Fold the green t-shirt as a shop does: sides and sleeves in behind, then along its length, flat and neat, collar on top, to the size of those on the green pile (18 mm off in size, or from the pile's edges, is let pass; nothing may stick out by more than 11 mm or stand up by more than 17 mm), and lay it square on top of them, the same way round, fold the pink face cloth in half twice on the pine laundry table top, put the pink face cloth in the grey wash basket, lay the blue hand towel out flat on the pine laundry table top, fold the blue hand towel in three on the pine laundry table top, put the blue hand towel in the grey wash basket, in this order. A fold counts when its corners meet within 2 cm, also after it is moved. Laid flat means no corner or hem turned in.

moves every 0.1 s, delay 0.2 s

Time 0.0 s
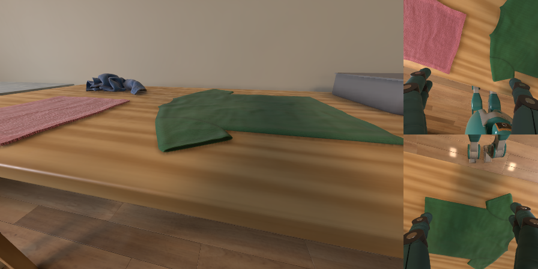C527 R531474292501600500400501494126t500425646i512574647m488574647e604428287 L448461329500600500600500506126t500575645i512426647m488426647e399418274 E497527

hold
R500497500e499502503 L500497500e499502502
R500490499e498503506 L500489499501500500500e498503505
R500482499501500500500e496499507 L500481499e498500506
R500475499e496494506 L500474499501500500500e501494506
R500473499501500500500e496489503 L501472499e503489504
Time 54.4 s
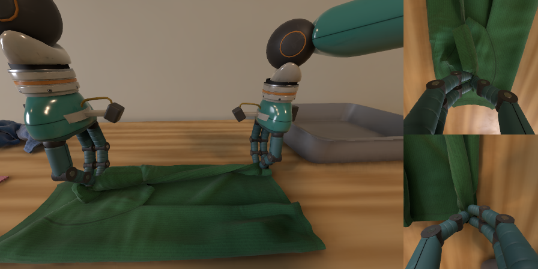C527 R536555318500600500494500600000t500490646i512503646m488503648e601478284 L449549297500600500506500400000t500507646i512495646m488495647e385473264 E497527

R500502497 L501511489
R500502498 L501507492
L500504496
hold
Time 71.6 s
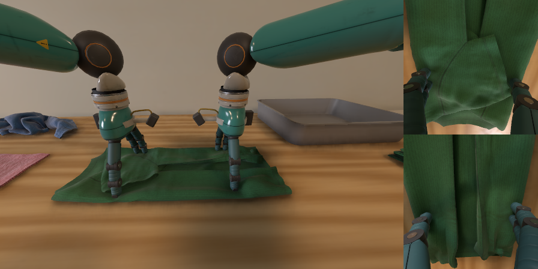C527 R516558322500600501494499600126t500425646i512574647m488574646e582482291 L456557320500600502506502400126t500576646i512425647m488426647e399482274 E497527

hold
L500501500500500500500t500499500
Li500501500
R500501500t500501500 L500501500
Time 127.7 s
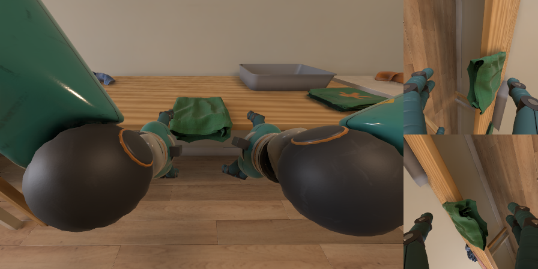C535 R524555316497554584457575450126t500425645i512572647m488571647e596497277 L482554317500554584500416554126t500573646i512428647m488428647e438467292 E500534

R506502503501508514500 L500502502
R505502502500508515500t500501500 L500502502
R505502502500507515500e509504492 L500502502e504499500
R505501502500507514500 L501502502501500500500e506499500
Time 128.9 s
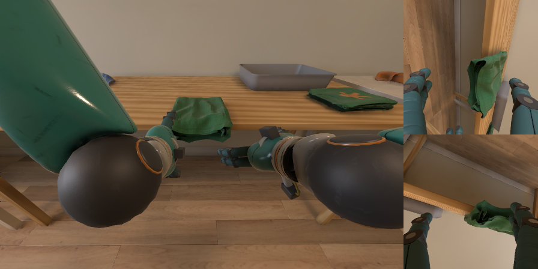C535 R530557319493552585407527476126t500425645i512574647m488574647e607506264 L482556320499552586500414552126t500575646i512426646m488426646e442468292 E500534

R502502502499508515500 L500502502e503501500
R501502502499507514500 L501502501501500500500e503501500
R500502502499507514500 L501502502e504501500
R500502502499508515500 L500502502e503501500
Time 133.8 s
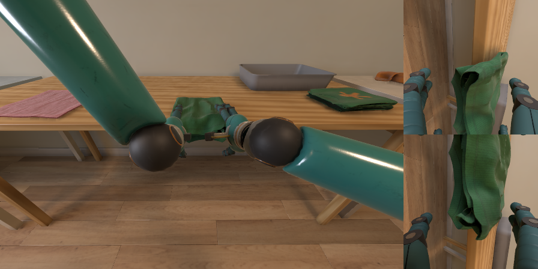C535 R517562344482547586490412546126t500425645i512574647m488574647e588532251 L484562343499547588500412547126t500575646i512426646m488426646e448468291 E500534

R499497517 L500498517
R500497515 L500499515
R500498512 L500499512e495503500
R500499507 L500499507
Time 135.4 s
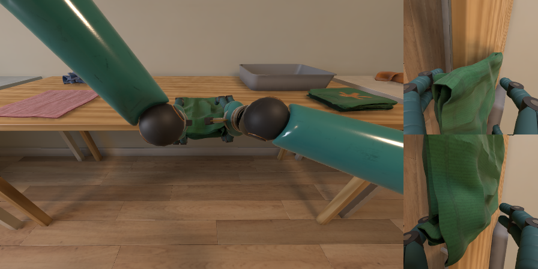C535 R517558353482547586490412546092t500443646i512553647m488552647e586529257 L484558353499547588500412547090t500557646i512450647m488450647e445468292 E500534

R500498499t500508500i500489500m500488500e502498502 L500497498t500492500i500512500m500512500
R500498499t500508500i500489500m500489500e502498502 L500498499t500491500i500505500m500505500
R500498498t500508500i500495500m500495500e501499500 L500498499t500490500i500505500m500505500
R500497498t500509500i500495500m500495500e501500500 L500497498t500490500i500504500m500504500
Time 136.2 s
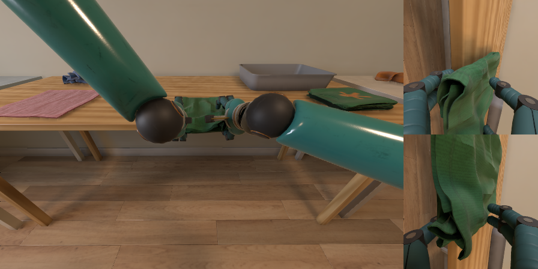C535 R517555351482547586490412546057t500461646i512535647m488535647e588528257 L484556351499547588500412547056t500539646i512466647m488465647e444465292 E500534

R501498497t500511498i500487498m500487498e501500499 L500497498t500493499i500504499m500504499
R501498497500501500500t500502500i500502500m500502500e502500499 L500498497t500498500i500498500m500498500
R500497497 L500497497t500498500
R500498497i500508501 L500498496
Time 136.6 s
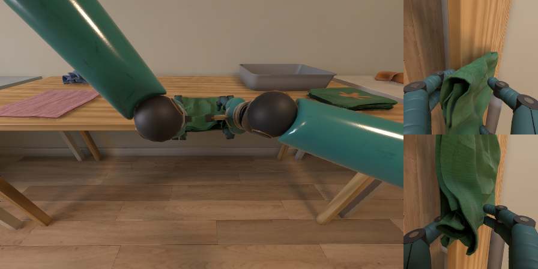C535 R517554350483547587491412546042t500468645i512528646m488527646e588528257 L484554350499547588500412547050t500535645i512468646m488468646e444464292 E500534

R501497497 L500497497
R501498497 L500497497
R500498497 L500497497
R500498496 L500497496
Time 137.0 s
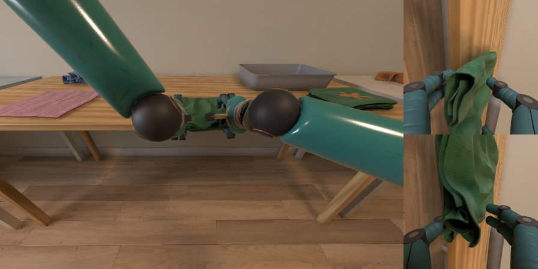C535 R517553349483547587491412546051t500465645i512533646m488533646e589528256 L484553349499547588500412547051t500535645i512467646m488466646e444463292 E500534

R500498496 L500498496
R500498496 L500498496
R500497497 L500498497
R500498498 L500498498
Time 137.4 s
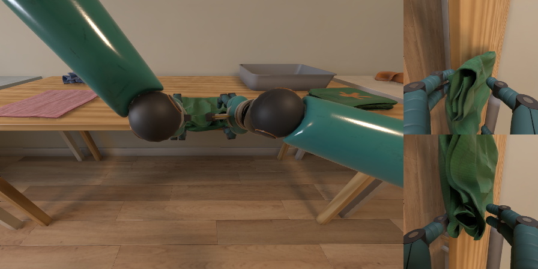C535 R517552347483547587491412546051t500465645i512533646m488533646e589528255 L484552347499547588500412547051t500535645i512467646m488466646e443462292 E500534

R500497499 L500497498
R500496499 L500495499
R500495500 L500495500
R500497500 L500497500
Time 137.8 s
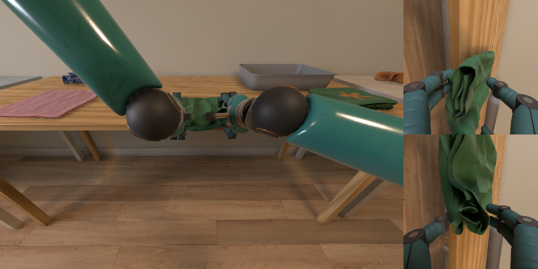C535 R518551347483547587491412546051t500465645i512533646m488533646e590528255 L484551346499547588500412547051t500535645i512467646m488466646e443461292 E500534

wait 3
Rt500501500i500499500
R500500499t500505500i500495500m500496500 L499500499t500495500i500504500m500505500
R500501498 L499500497
R500501497t500505500i500495500m500496500 L499501495i500504500e502498500
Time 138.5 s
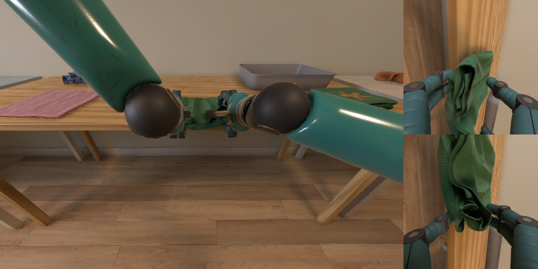C535 R518550346483547587491412546050t500466645i512533646m488533646e590528255 L484550346499547588500412547050t500534645i512467646m488467646e443460292 E500534

R500502497t500505500i500495500m500496500 L500502495t500495500i500504500m500504500
R501502497t500505500i500495500m500496500 L500502496t500495500i500504500m500504500
R500502497t500505500i500495500m500496500 L500503496i500504500m500504500
R500503498t500505500i500495500m500496500 L500503497t500495500i500504500m500504500
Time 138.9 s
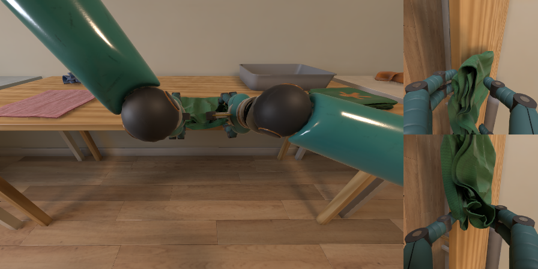C535 R518551345483547587491412546038t500472645i512526646m488528646e590529254 L483550344499547588500412547039t500528645i512472646m488472646e443460292 E500534

R500503498t500505500i500495500m500496500 L500503498t500495500i500504500m500504500
R500503498t500505500i500495500m500496500 L500502498i500504500m500504500
R500503499t500505500i500495500m500496500 L500503498t500495500i500504500m500504500
R500503499t500505500i500495500m500496500 L500503498t500496500i500504500m500504500
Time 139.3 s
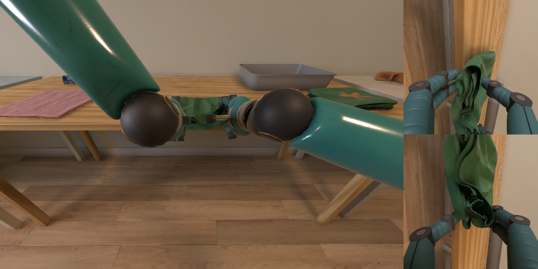C535 R518552344483547587491412546026t500478645i512520647m488523646e590529253 L483552343499547588500412547028t500522645i512477646m488477646e443461292 E500534

R500503499t500505500i500495500m500496500 L500503499t500496500i500504500m500504500
R500502498t500505500i500495500m500496500 L500503499t500496500i500504500m500504500
R501502498t500505500i500495500m500496500 L500503498t500496500i500504500m500504500
R501503499t500505500i500495500m500496500 L500503498t500496500i500504500m500504500
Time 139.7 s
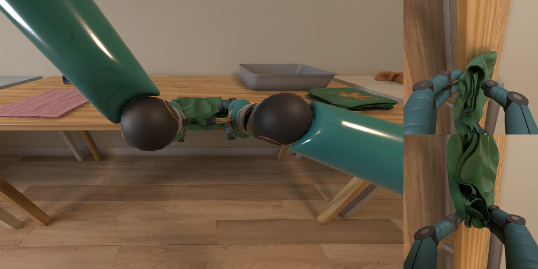C535 R518553343483547587491412546016t500484645i512515647m488519646e590530253 L483553342499547588500412547019t500517645i512481646m488481646e444462292 E500534

R500503499t500505500i500495500m500496500 L500503498t500496500i500504500m500504500
R500503498t500505500i500495500m500496500 L500502499t500496500i500504500m500504500
R500503498t500505500i500495500m500496500 L500502499t500495500i500504500m500505500
Rt500505500i500494500m500496501 L500502499t500495500i500504500m500505500
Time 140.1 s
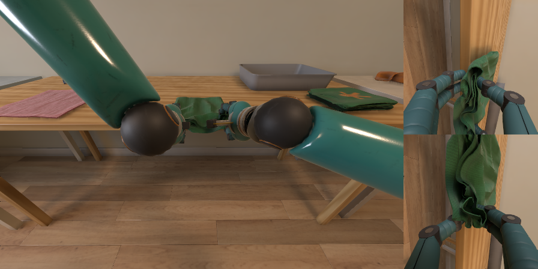C535 R518555343483547587491412546006t500489646i512510647m488515646e591530252 L483554342499547588500412547011t500513645i512485646m488485647e444464292 E500534

R500501500t500506499i500494499m500496500 Lt500495500i500504500m500505500
Rt500507499i500493499m500495500 Lt500494500i500504500m500505500
Rt500502499i500492499m500493499 Lt500493499i500505500m500506499
Ri500497499 Lt500498499i500506500m500507499
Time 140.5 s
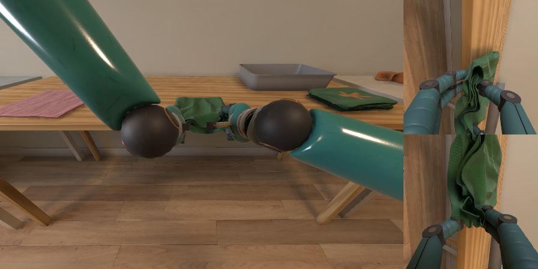C535 R518555343483547587491412546003t500490647i512509648m488513647e590531252 L483555341499547588500412547007t500511647i512487647m488487647e444464292 E500534

Ri500497498m500493499 Lm500508499
Rm500493499 Li500508499m500503499
Rm500493499 Li500508499
Rm500492499 Li500508499
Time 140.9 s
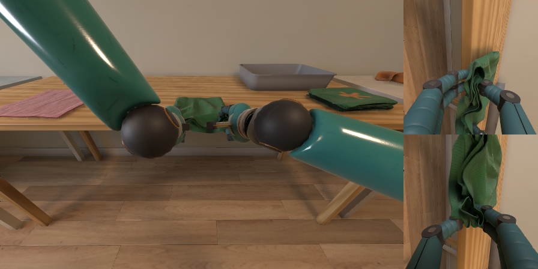C535 R518555343483547587491412546003t500489647i512509648m488509648e590531252 L483555341499547588500412547006t500513647i512490648m488490648e444464292 E500534

Rm500492499 Li500508499
Rt500507498i500495498m500495498 Lt500492497i500505497m500506498
Rt500511496i500491497m500492496 Lt500488495i500508496m500509497
Rt500516493i500488495m500489494 Lt500484493i500510494m500512495
Lt500484493i500511495
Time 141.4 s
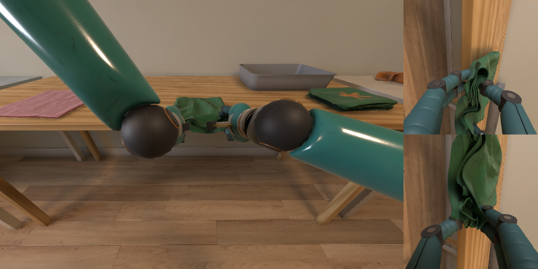C535 R518555343483547587491412546002t500488647i512508648m488507648e590531252 L483555341499547588500412547005t500513647i512493648m488490647e444464292 E500534

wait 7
R501499501 L500498501499500500500
R501497502499500500500 L500497502498500500500
R500494503498500500500 L500495503498500500500
R500493504497500500500 L500493504497500500500e493493500
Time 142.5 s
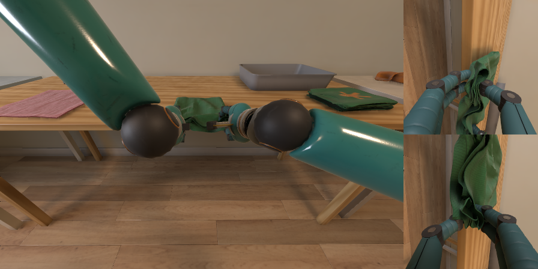C535 R518555343483547586491412546001t500489647i512508648m488507648e591530252 L483554342499548588500412548004t500513647i512493648m488490647e443463292 E500534

R500492505496500500500 L500492505497500500500e489493500
R501490506496500500500 L499491506496500500500e488492499
R501488507496500500500 L499489507495500500500
R501486508495500500500 L499486508495500500500
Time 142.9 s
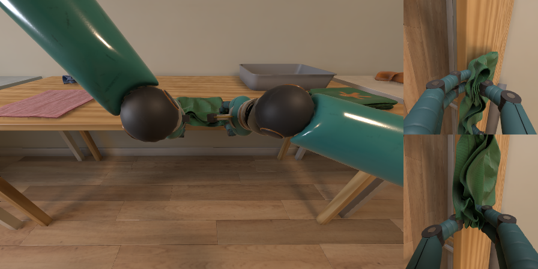C535 R518552345483552584491414551001t500489647i512508648m488507648e591527256 L483551343499551586500414551004t500513647i512493648m488490647e439460292 E500534

R501487509494500500500 L500486509495500500500
R501485510494500500500e501484517 L500485510494500500500
R501484509494500500500 L499484510494500500500
R501483509494500500500 L499483509494500500500
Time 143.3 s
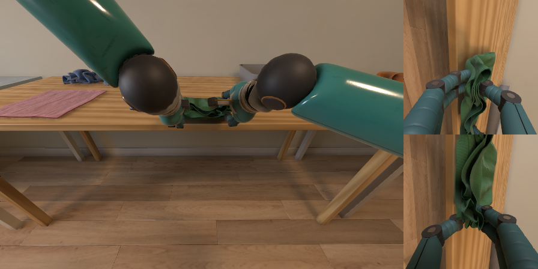C535 R519546348483558580491418557001t500489647i512508648m488507648e591522262 L483546347499558581500419558004t500513647i512493648m488490647e437453291 E500534

R500483509494500500500 L499484509493500500500e499479496
R500484509494500500500 L499484509494500500500e501478495
R501484509494500500500 L500483509494500500500
R500483509494500500500 L500483509494500500500
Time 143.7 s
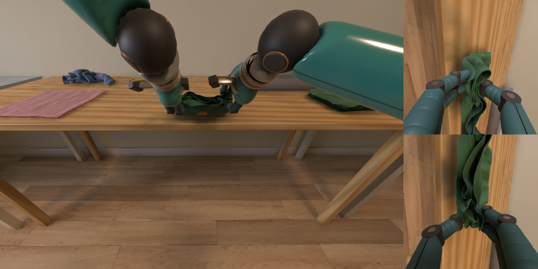C535 R519538353483566573490425565001t500489647i512508647m488507648e589515269 L483538352500566575500425566004t500513647i512493648m488490647e436444289 E500535

R500483509494500500500 L500484509494500500500
R500483509494500500500 L500483509494499500500e496490497
R500483509494500500500 L500483509494500500500e492494497
R499483508494500500500 L500484508494500500500
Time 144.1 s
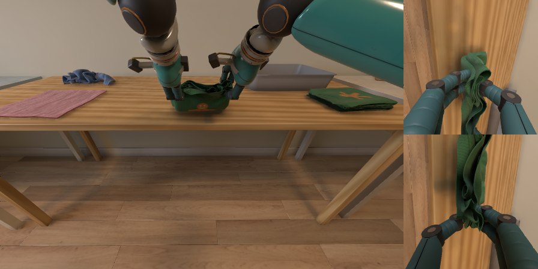C535 R519532356483571568490430571001t500489647i512508647m488507648e587509275 L483531355499572569500431572004t500513647i512493648m488490647e435437287 E500534

R500481508494501500500 L499482509495500500500
R500484507494501500500 L500483508494500500500
R500483507494500500500 L500482508494500500500
R500482507494500500500 L501482507494500500500
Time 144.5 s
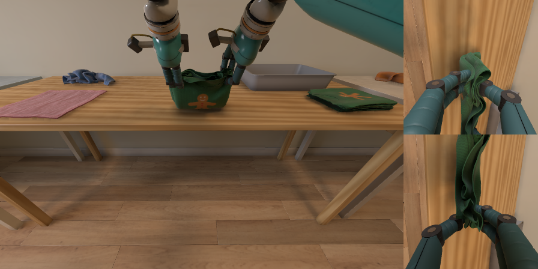C535 R519525360483578561491437577001t500489647i512508647m488507648e583502280 L482525359500578563500437578004t500512647i512493648m488490647e434434286 E500534

R500482506495500500500 L500483506494500500500
R500482506495500500500 L500482506495500500500
R501482506494500500500 L500482506495500500500
R500481505494500500500 L500481506495500500500
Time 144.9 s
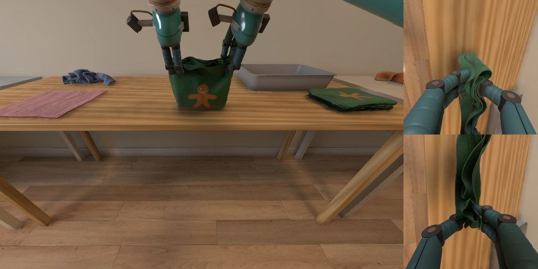C535 R519517362483582554490444582001t500489647i512508647m488507648e579495284 L482517361500583555500445583004t500512647i512493648m488490647e434433285 E500534

R500481505495500500500 L500481505494500500500
R500482505495500500500 L500481505494500500500
R500481505495500500500 L501482505495500500500
R500481504495500500500 L501482505495500500500
